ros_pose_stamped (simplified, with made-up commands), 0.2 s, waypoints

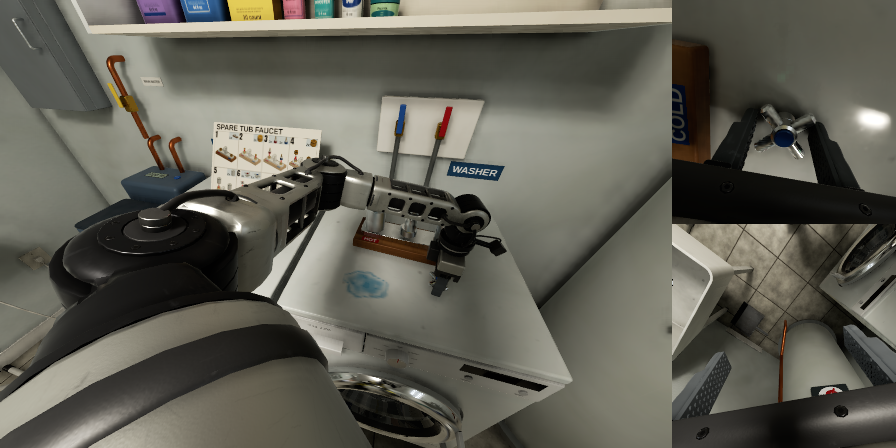R 358 -310 420, 0 0 -100, 0 100 0, 110. L 503 212 16, -1 0 -100, -85 -52 1, 50. Base. Head 55 38. Camera 90 70 475, 46 64 -61, 82 -58 0
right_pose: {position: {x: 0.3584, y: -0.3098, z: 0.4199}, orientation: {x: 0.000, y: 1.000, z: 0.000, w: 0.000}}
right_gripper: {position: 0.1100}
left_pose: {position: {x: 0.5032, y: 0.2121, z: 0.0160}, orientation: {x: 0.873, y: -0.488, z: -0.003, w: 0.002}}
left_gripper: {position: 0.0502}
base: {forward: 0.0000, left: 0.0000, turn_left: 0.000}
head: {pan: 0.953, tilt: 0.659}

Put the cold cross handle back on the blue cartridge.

left_pose: {position: {x: 0.5033, y: 0.2122, z: 0.0194}, orientation: {x: 0.870, y: -0.493, z: -0.003, w: 0.001}}
left_gripper: {position: 0.0000}
base: {forward: 0.0000, left: 0.0000, turn_left: 0.001}
head: {pan: 0.943, tilt: 0.659}
